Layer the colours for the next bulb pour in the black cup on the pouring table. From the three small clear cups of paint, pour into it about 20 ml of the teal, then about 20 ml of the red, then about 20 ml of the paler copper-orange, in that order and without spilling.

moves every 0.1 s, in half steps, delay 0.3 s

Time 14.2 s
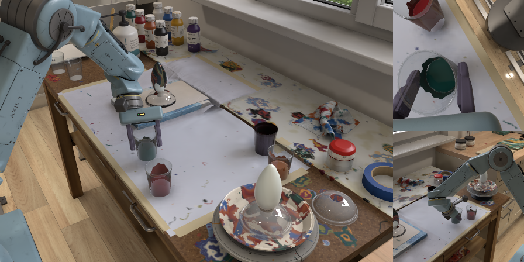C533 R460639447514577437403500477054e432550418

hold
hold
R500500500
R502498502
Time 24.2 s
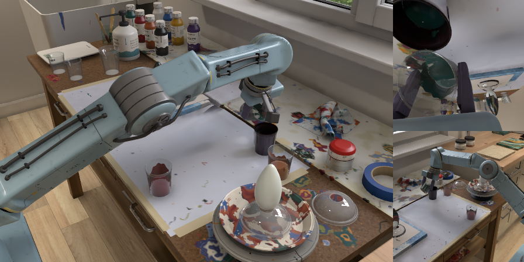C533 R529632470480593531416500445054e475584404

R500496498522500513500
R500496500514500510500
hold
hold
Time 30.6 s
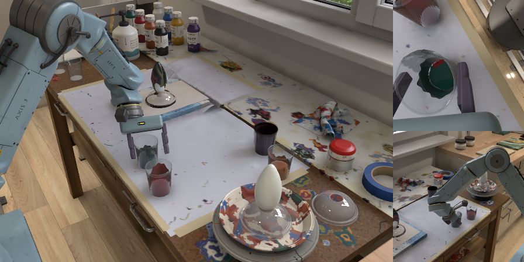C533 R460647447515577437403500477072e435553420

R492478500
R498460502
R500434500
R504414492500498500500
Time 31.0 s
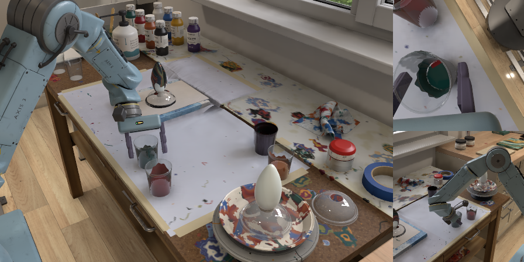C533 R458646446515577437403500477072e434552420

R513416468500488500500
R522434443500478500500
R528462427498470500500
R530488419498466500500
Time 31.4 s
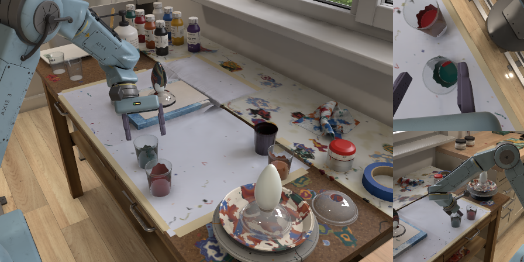C533 R459631445516577438403500475072e428546415

R530518423500470500500
R526534433500476500500
R517538457500484500500
R505530480500492500500
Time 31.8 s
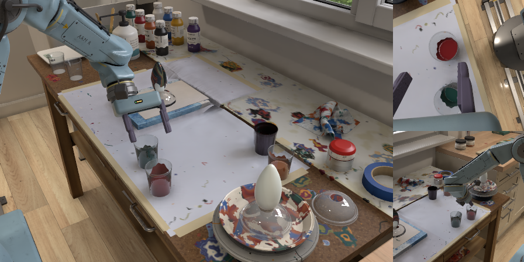C533 R465625429529577443411500454072e420537401

R502516496
hold
hold
R502510496
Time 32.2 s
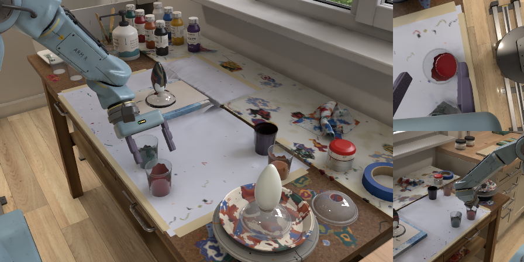C533 R468632421535577446416499445072e420536397

R504522492
R508536490
R508546490
R506550492
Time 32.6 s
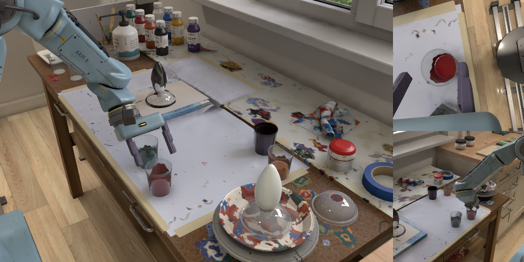C533 R468633420535577446416500445072e421536397

R504548496e534518515
R502536498
R502520500500500498492
R506508504
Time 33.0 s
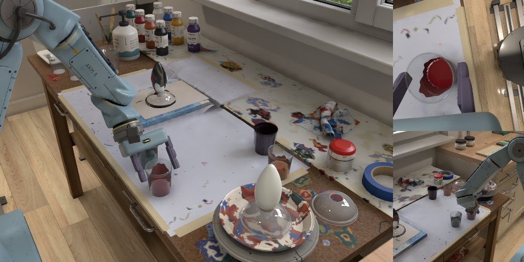C533 R470643418535577446416500445072e426539401

R512504506
R508500504
hold
hold
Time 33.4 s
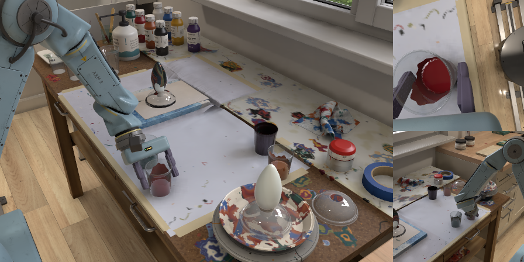C533 R471647419535576446416500445064e430542403

R500500500500500500488
hold
hold
R500500500500500500493
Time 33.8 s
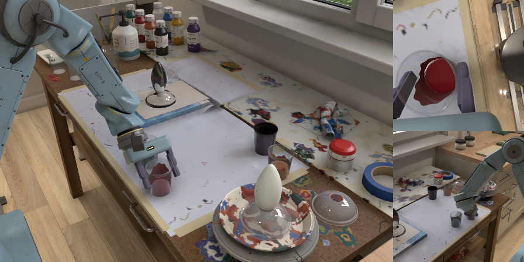C533 R472647419535576446416500445062e431542403

hold
hold
R500498500500500502506
R500486500
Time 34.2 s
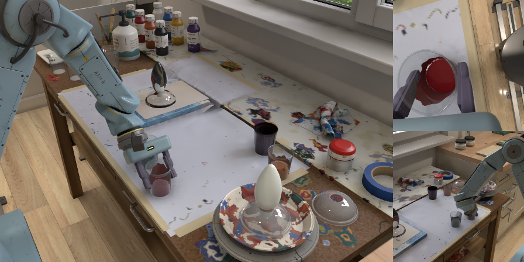C533 R472647419536576446416500445054e431542403

R500470500
R500450500
R500436500
R500444500
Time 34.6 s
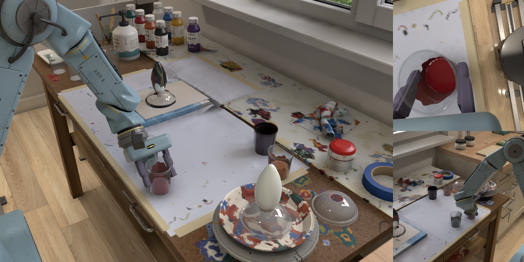C533 R472645419535577446416499445053e430542403

R500464500
R500482500
hold
hold
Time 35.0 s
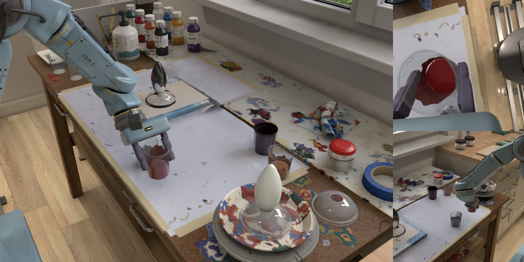C533 R472634419535577446416500445054e423537397

hold
R508492508
R519484517502500500500
R537484535506500502500
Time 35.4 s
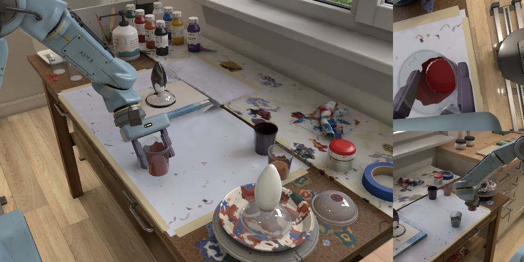C533 R472632419535577446416499445054e422536396

R555486550510500506500
R568492560516500512500
R572496562520500513500
R574500564520500513500
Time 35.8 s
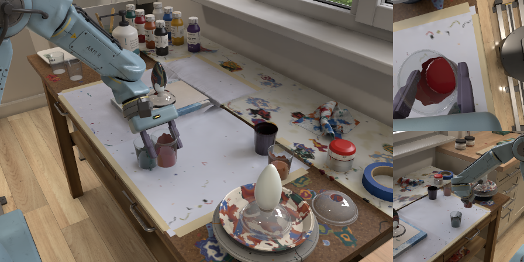C533 R477629425534579448416500445054e423537397

R574504564522500511500
R572506564522500511500e566542512
R574506564522498513500
R574510564520498513500
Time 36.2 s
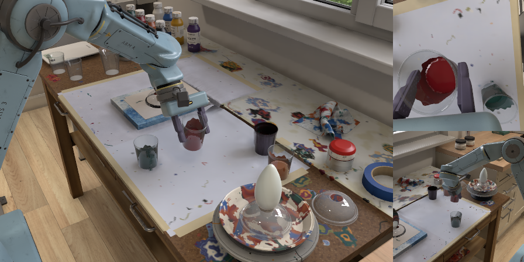C533 R493629439525588460416499446054e435543401

R572510566520500511500
R572512566518500511500
R570514564516500512500
R566514560514500508500
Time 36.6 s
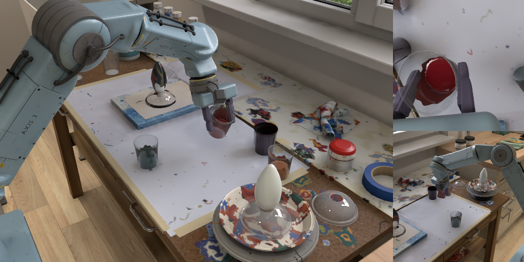C533 R509631453516596475416500445054e449554405

R558512554510500506500
R539508541506500504500
R525508525
R512500510502500498500
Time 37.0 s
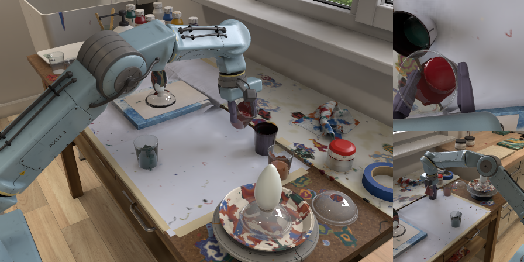C533 R524633467509599486416500445054e461571414

hold
R498498500
hold
R500500500
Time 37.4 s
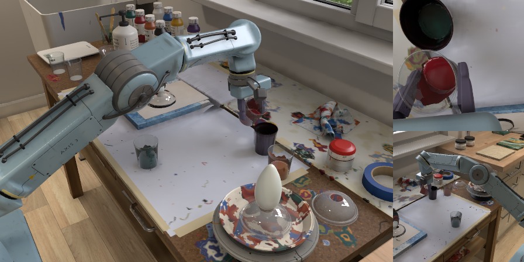C533 R529635471508599488416500445054e465583421

hold
hold
hold
hold
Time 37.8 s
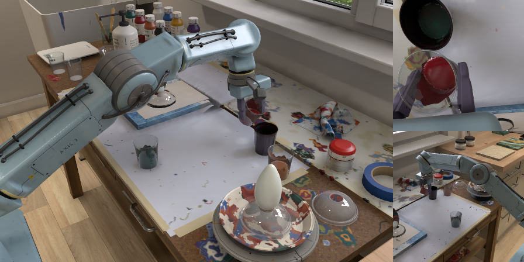C533 R529635471508599488416500445054e465582421

hold
hold
hold
R500498500512500508500
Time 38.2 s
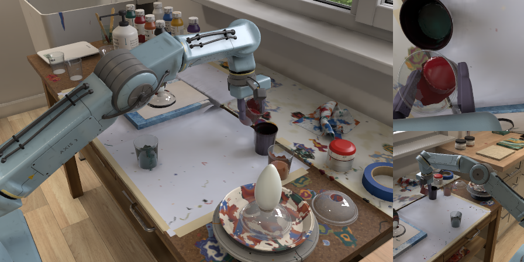C533 R529635471508599488416500445054e465582421

R498496498522500515500
R502492496527500517500
R500492498527500517500
R502494496527500517500
